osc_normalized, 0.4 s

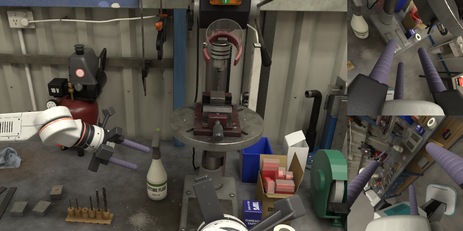R 426 -198 1404, 61 60 -52, 64 -76 -13, 116. L 585 254 1241, 81 -22 -55, 24 -72 65, 58. Camera 124 -455 1776, 57 69 -44, 77 -64 0

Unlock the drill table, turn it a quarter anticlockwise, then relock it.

[0.000, 0.000, 0.000, 0.000, 0.000, 0.000, -1.00, 0.175, -0.158, -0.170, -0.206, -0.309, 0.111, 0.08]
